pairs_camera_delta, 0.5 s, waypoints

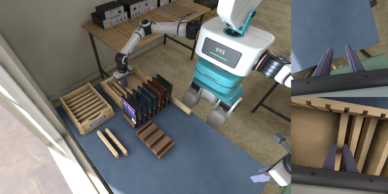R -148 -69 1210, 0 64 77, -75 51 -42, 17. L 437 301 637, -6 55 83, 87 -39 31, 38. Base. Camera 1693, -1 -64 -77

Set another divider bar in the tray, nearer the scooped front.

R: position x=+0 y=-1 z=-2 rotation rx=+0.0 ry=+0.1 rz=+0.0 grip=+15 | L: position x=+0 y=-1 z=-1 | base forward=+0 left=+0 turn_left=+0.0
